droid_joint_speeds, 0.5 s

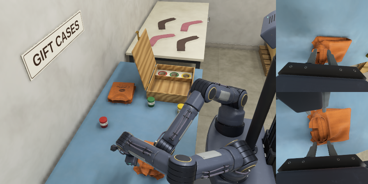R joints -57 73 -3 63 -25 74 70, 402 193 90, 14 -30 -95, -7 -96 29, 35. L joints 34 55 50 83 -44 72 -157, 513 193 90, -14 -29 -95, -2 -95 30, 34. Torso joints 511. Base. Camera 280 912 1113, 22 -76 -61, -97 -25 -5

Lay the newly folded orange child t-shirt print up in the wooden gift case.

[0.14, -0.35, 0.03, 0.61, -0.08, -0.45, 0.03, 0.64, -0.33, 0.01, -0.11, 0.04, -0.11, -0.01, 0.32, 0.65, 0.001, 0.000, 0.000, 0.000]
